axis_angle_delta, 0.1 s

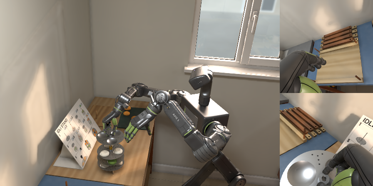R 570 -94 243, 3 38 -92, 100 -4 1, 7, tips 16 32 124, 15 63 125, 7 45 63, -10 43 56, -22 42 51. L 502 203 422, 0 0 -100, -100 0 0, 96, tips 15 12 123, 21 -106 124, 4 -106 125, -13 -107 122, -28 -104 102. Base. Camera 869 1217 1194, -30 -84 -45, -94 33 3

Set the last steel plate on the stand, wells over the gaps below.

right position: 0.0 0.0 -0.2; gripper: 0.0; thumb: 0.2 1.2 -0.3; index: 0.1 -1.2 -0.4; middle: 0.0 0.0 0.0; ring: 0.0 0.0 0.0; little: 0.0 0.0 0.0
left position: 0.0 0.0 0.0
base: 0.0 0.0 0.0
